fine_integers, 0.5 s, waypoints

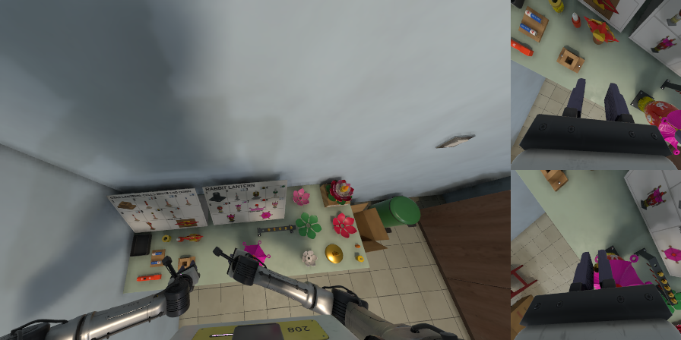R 168 91 240, 13 35 -93, 93 -36 0, 12. L 147 280 239, 38 16 -91, 39 -92 0, 34. Base. Camera 219 -4 1057, 40 -2 -91, -6 -100 0
16847,9127,24019,-23855,-16305,-4555,1162,14732,27990,23947,-29345,-5992,-6336,3377,0,0,0

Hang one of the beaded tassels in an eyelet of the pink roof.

16832,9149,20642,-23849,-16298,-4562,2562,14713,27988,23922,-29347,-5992,-6335,3377,2,-8,-2
